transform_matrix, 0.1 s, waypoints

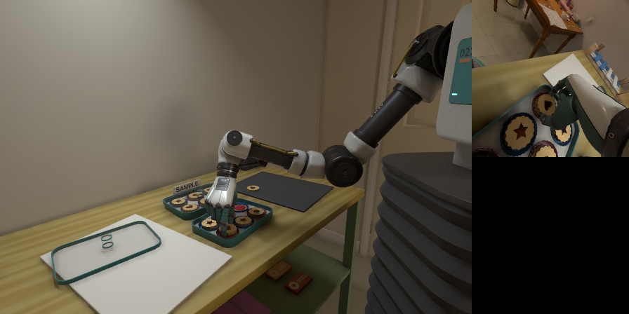R 507 -195 35, 0 0 -100, 25 97 0, 29, tips 15 17 124, 16 77 125, 6 44 66, -10 42 59, -22 40 53. Base. Camera 453 455 411, 4 -97 -26, -100 -3 -3
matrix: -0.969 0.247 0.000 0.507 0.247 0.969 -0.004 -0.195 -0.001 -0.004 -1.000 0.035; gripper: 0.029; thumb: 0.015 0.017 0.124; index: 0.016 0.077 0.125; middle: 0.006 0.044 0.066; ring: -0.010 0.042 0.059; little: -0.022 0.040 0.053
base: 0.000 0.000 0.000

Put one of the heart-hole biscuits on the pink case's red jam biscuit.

matrix: -0.969 0.247 0.000 0.507 0.247 0.969 -0.004 -0.195 -0.001 -0.003 -1.000 0.035; gripper: 0.015; thumb: 0.015 0.019 0.124; index: 0.016 0.075 0.125; ring: -0.010 0.041 0.059; little: -0.021 0.040 0.054
base: -0.001 0.001 0.000
